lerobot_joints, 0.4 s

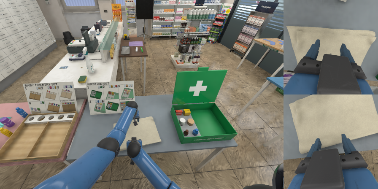R joints -40 0 98 -22 -72 41, 481 16 845, 57 1 -82, 2 -100 0, 70. L joints -20 41 45 -4 -76 22, 661 21 848, 17 1 -99, 2 -100 -1, 70. Torso joints 717. Base. Camera 113 -7 1649, 73 -6 -68, -8 -100 0
{"right_j1.pos": -40.0, "right_j2.pos": 0.2, "right_j3.pos": 98.2, "right_j4.pos": -22.3, "right_j5.pos": -71.5, "right_j6.pos": 41.0, "right_grip.pos": 74, "left_j1.pos": -20.0, "left_j2.pos": 40.7, "left_j3.pos": 44.7, "left_j4.pos": -4.2, "left_j5.pos": -76.5, "left_j6.pos": 22.0, "left_grip.pos": 74, "t1.pos": 717.3, "forward.pos": 0.0, "left.pos": 0.0, "turn_left.pos": 0.0}

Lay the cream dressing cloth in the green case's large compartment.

{"right_j1.pos": -34.2, "right_j2.pos": -0.4, "right_j3.pos": 96.5, "right_j4.pos": -15.5, "right_j5.pos": -68.9, "right_j6.pos": 30.6, "right_grip.pos": 74, "left_j1.pos": -22.1, "left_j2.pos": 37.3, "left_j3.pos": 45.5, "left_j4.pos": -9.5, "left_j5.pos": -67.5, "left_j6.pos": 30.6, "left_grip.pos": 74, "t1.pos": 717.2, "forward.pos": 0.0, "left.pos": 0.0, "turn_left.pos": 0.0}
